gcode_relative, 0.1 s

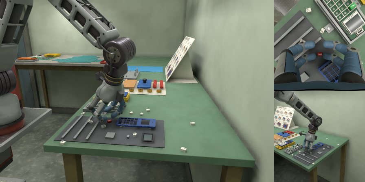R 780 -44 841, -27 22 -94, 62 78 0, 18, tips 18 -17 131, 18 17 131, -18 17 131, -18 -17 131. Base. Camera 964 -663 1141, -11 95 -31, 99 12 0

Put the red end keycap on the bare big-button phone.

G91 G1 X0.1 Y-0.1 Z-1.8 A0.0 B0.0 C0.0 S19.2
